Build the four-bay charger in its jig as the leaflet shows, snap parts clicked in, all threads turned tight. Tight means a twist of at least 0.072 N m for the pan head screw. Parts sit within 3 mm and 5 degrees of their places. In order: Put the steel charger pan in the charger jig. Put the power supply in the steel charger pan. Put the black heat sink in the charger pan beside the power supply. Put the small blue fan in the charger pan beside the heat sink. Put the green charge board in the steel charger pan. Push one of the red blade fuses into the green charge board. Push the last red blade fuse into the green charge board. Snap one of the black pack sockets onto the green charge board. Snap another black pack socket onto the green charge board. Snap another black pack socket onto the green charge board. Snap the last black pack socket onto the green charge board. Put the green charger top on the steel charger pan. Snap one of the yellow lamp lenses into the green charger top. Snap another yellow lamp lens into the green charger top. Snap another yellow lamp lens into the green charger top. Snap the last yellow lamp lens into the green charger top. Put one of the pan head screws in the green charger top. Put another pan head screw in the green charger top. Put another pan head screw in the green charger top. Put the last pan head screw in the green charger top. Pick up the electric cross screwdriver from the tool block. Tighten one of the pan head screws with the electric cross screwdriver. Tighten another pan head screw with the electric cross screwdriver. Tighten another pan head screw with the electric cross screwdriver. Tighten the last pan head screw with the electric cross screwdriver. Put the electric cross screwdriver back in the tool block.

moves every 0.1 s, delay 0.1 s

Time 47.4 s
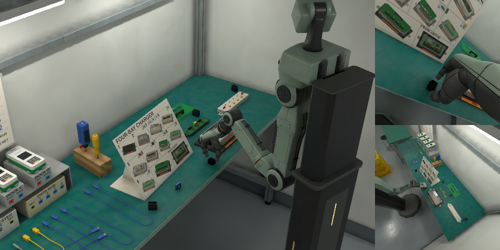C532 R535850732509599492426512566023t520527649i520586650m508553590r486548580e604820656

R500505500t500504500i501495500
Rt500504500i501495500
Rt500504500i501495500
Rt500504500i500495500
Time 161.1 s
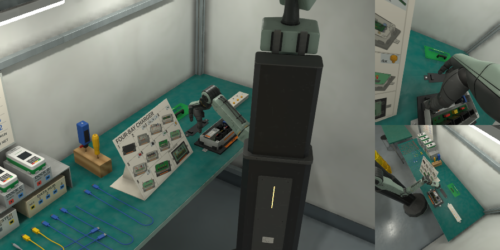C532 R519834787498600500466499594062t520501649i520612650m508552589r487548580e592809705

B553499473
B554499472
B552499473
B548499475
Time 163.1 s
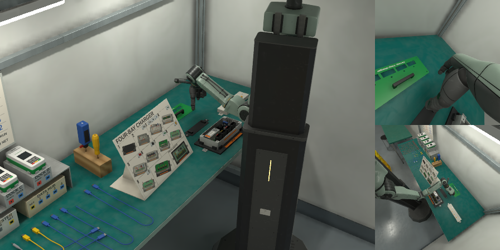C532 R512834837499600500532500595062t520501649i520612650m508552589r487548580e575798759

R468505505500516500500
R470506505500515500500
R474510504500513500500
R479518503500510500500
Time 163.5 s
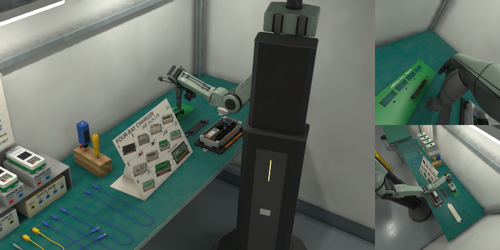C532 R499837839500600500553500585062t520501649i520612650m508552589r487548580e559787765

R484522502500507500500
R491519500500504500500
R498514500
hold
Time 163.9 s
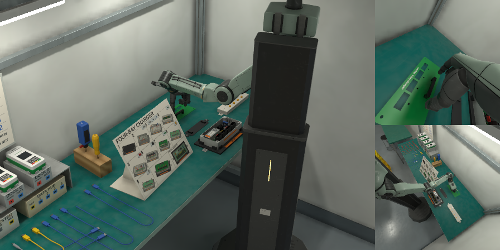C532 R494846840501600500559499581062t520501649i520612650m508552589r487548580e552782768

R501501500
hold
hold
hold
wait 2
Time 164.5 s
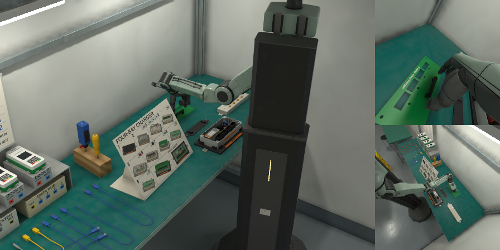C532 R494846840500600500559500581062t520501649i520612650m508552589r487548580e553782768

R501507501t500502500i500499500
R501514501500500501500t500505500i500496500
R501515501
R501512500t500505500i500496500
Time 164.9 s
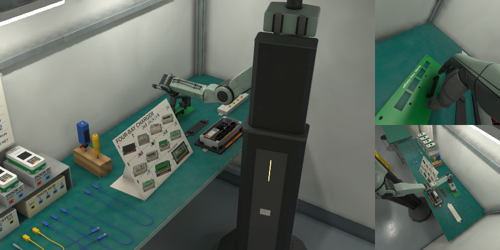C532 R494851840500600500559500581057t520505649i520609650m508552589r487548580e553782768

R500507500t500505500i500496500
hold
Rt500504500i500496500
Rt499504500i499496500
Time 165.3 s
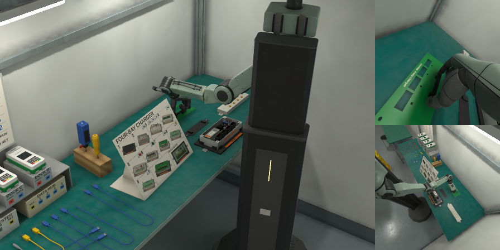C532 R494853840499600500559500581050t520509649i520605650m508552589r487548580e552781768

Rt499504500
Rt500504500i500496500
Rt501500500i500501500
Rt501514499i502487499m500500499r500500498
Rt502528497i503473497m500500496r500500496
Rt502539492i504462493
Rm500500496r500500496
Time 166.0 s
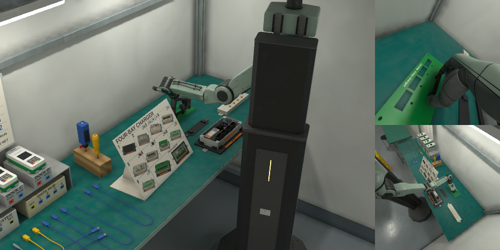C532 R494853840499600500559500581044t520513649i520600650m508552587r487548577e553782768

Rt502541491i504461492m500500496r500500497
R500498500i504460492r500500497
R500491500m500500496r500500497
R501483499500499500500t503540491m501500496r500501497
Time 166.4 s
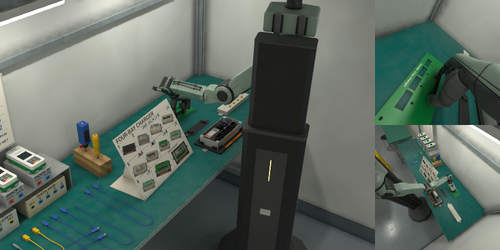C532 R494852840499600500559500581043t519514649i519600650m508552582r487548573e553782768

R507483494500494500500
R512487489500490500500m500500497r500501497
R516491485500487500500
R518494483500484500500m500501498r500501497
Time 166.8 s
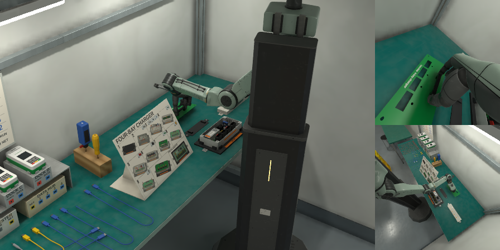C532 R498846837499600500550500587043t519514649i519600650m508552578r487550570e562791762

R521498481500482500500
R523499478500480500500
R526500476500478500500m500501499r500501499
R525499477500479500500
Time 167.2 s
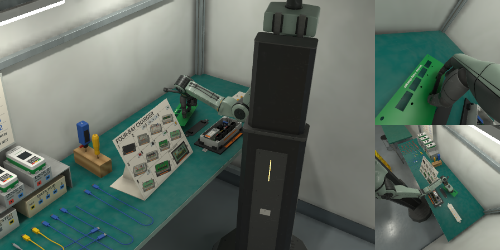C532 R507845828500600500523500597043t519514649i519600650m508553577r487550568e580802751

R520499481500483500500
R513499488500489500500
R505500495499495500500
hold
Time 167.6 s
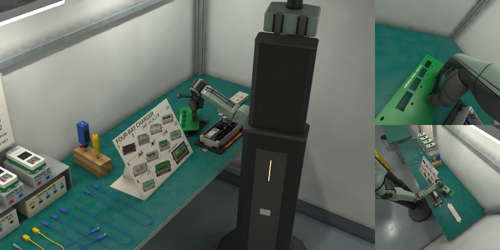C532 R515844821500600500500500600044t519514649i519600650m508554576r487551567e591806745

R500500500
hold
hold
R500500500
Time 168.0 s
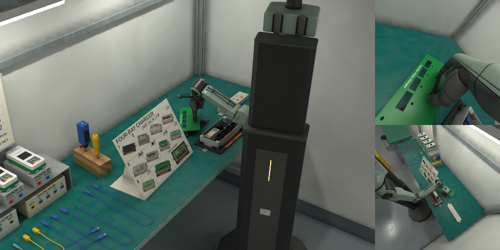C532 R515845821500600499500501600044t519514649i519600650m508554576r487551567e591806746

hold
R500500500e501496499
Re502493499
Re502490498
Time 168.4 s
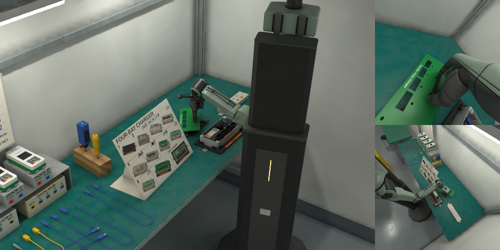C532 R515845821500600499500501600044t519514649i519600650m508554576r487551567e591804745

Re503488498
R500500500e503486498
Re503485498
Re503483498
